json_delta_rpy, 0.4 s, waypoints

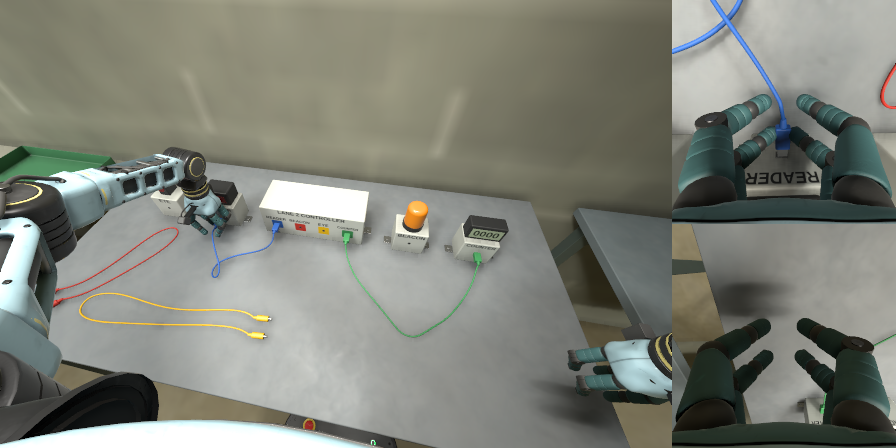R 284 -390 141, 0 0 -100, 0 100 0, 24, tips 19 -20 131, 19 20 131, -19 19 131, -19 -19 131. L 518 459 51, -5 4 -100, -3 100 4, 23, tips 19 19 131, 19 -20 131, -19 -14 130, -19 12 129. Base. Head 12 50. Camera 128 15 637, 62 13 -77, 20 -98 0

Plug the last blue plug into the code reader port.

{"right": {"position": {"x": 0.7, "y": -0.3, "z": -0.3}, "rotation": {"roll": 0.2, "pitch": -0.2, "yaw": -0.1}, "thumb": {"thumb_x": 0.0, "thumb_y": 0.1, "thumb_z": 0.0}, "index": {"index_x": 0.0, "index_y": -0.8, "index_z": -0.1}, "middle": {"middle_x": 0.0, "middle_y": -0.4, "middle_z": -0.2}, "ring": {"ring_x": 0.0, "ring_y": 0.5, "ring_z": -0.2}}, "left": {"position": {"x": 4.3, "y": -1.2, "z": 0.0}, "rotation": {"roll": 0.5, "pitch": 0.2, "yaw": -0.5}, "grip": 0.19, "index": {"index_x": 0.0, "index_y": -0.3, "index_z": 0.1}, "middle": {"middle_x": 0.0, "middle_y": 46.5, "middle_z": -41.7}, "ring": {"ring_x": 0.0, "ring_y": -44.9, "ring_z": -41.8}}, "base": {"forward": 0.4, "left": 0.0, "turn_left": 0.0}, "head": {"pan": -0.1, "tilt": 0.0}}
